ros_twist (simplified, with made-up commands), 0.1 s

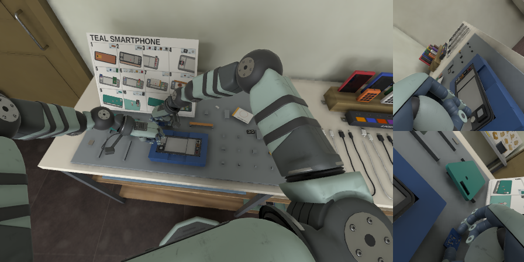R 577 -12 10, 1 1 -100, 50 86 1, 13, tips 14 21 90, 15 57 91, 6 37 57, -8 34 51. L 454 15 72, -7 -27 -96, 24 93 -28, 0, tips 18 -37 67, 15 -39 104, 5 -36 62, -8 -33 56. Base. Head -18 57. Camera 122 -21 630, 51 -16 -84, -31 -95 0

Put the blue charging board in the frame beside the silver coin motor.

right_twist: {linear: {x: 0.000, y: 0.000, z: 0.000}, angular: {x: 0.00, y: 0.00, z: 0.00}}
right_gripper: {position: 0.000}
right_thumb: {thumb_x: 0.000, thumb_y: 0.000, thumb_z: 0.000}
right_index: {index_x: 0.000, index_y: 0.000, index_z: 0.000}
right_middle: {middle_x: 0.000, middle_y: 0.000, middle_z: 0.000}
right_ring: {ring_x: 0.000, ring_y: 0.000, ring_z: 0.000}
left_twist: {linear: {x: 0.000, y: 0.000, z: 0.000}, angular: {x: 0.00, y: 0.00, z: 0.00}}
left_gripper: {position: 0.000}
left_thumb: {thumb_x: 0.000, thumb_y: 0.000, thumb_z: 0.000}
left_index: {index_x: 0.000, index_y: 0.000, index_z: 0.000}
left_middle: {middle_x: 0.000, middle_y: 0.000, middle_z: 0.000}
left_ring: {ring_x: 0.000, ring_y: 0.000, ring_z: 0.000}
cmd_vel: {linear: {x: 0.000, y: 0.000}, angular: {z: 0.00}}
head: {pan: 0.00, tilt: 0.00}
